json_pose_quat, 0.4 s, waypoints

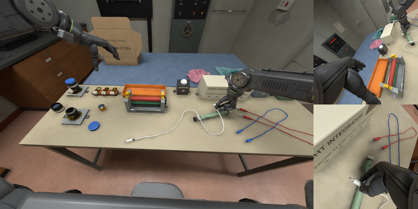R 524 -326 66, 2 57 -82, -10 -82 -56, 5, tips 12 29 105, 20 47 106, 5 47 105, -8 36 47, -18 35 42. L 526 216 316, 4 -8 -100, -78 61 -8, 81, tips 13 10 103, 18 -89 104, 3 -90 105, -11 -90 102, -24 -88 86. Base. Camera 132 3 520, 66 3 -75, 4 -100 0
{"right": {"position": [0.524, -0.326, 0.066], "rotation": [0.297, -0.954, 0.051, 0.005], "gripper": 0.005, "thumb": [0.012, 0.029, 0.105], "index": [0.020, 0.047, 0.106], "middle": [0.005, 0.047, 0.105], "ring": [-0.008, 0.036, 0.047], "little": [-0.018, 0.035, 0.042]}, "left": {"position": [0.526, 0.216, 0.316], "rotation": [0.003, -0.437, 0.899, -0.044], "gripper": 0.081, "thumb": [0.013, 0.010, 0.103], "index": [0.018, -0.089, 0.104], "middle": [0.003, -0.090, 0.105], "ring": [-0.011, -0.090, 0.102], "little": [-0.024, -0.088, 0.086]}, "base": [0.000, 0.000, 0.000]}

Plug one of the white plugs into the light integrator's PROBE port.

{"right": {"position": [0.535, -0.326, 0.055], "rotation": [0.299, -0.951, 0.077, -0.003], "gripper": 0.000, "thumb": [0.015, 0.047, 0.098], "index": [0.018, 0.036, 0.102], "middle": [0.004, 0.040, 0.102], "ring": [-0.008, 0.035, 0.047]}}
